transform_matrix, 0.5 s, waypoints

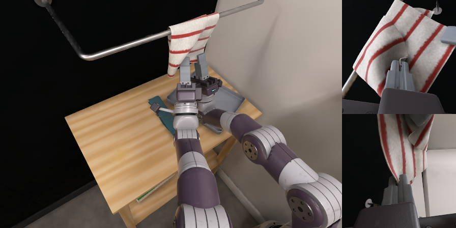R 622 -277 359, 47 0 88, -88 0 47, 4. L 593 -183 400, 73 -45 52, 39 -36 -85, 2. Base. Camera 247 152 785, 45 -40 -80, -58 -81 8
right matrix: 0.000 -0.882 0.471 0.622 1.000 0.001 0.001 -0.277 -0.001 0.471 0.882 0.359; gripper: 0.004
left matrix: -0.566 0.391 0.726 0.593 -0.820 -0.358 -0.447 -0.183 0.085 -0.848 0.523 0.400; gripper: 0.002
base: 0.000 0.000 0.000

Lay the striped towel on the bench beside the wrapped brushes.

right matrix: 0.001 -0.882 0.471 0.623 1.000 0.001 0.001 -0.277 -0.002 0.471 0.882 0.361; gripper: 0.000
left matrix: -0.566 0.390 0.726 0.593 -0.820 -0.359 -0.446 -0.183 0.087 -0.848 0.523 0.400; gripper: 0.000
